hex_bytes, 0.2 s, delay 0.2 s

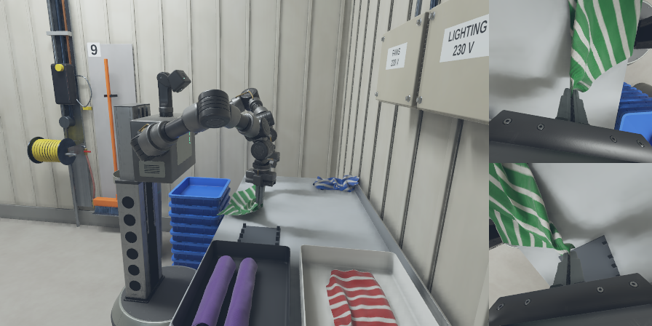R 67 454 1162, -3 100 1, 92 3 -39, 3. L 125 464 1565, -3 100 0, -92 -3 40, 3. Base. Camera 558, 0 25 97, 100 -1 0

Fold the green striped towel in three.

85591381979881C7FFF5B7BA6DA81A8667E7800FFF800800800
